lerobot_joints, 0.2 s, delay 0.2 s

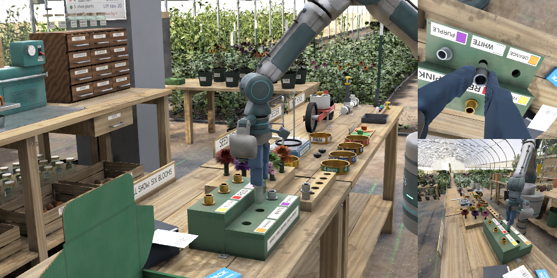R joints -14 44 93 0 42 37, 608 148 161, 0 0 -100, 37 93 0, 23. Torso joints 271. Base. Camera 642 1566 613, 6 -97 -23, -100 -6 -3
{"j1.pos": -14.4, "j2.pos": 44.1, "j3.pos": 93.5, "j4.pos": -0.2, "j5.pos": 42.2, "j6.pos": 36.5, "grip.pos": 25, "t1.pos": 270.9, "forward.pos": 0.0, "left.pos": 0.0, "turn_left.pos": 0.0}

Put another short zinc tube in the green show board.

{"j1.pos": -14.3, "j2.pos": 44.8, "j3.pos": 93.6, "j4.pos": -0.2, "j5.pos": 41.4, "j6.pos": 36.4, "grip.pos": 18, "t1.pos": 270.9, "forward.pos": 0.1, "left.pos": 0.1, "turn_left.pos": 0.0}
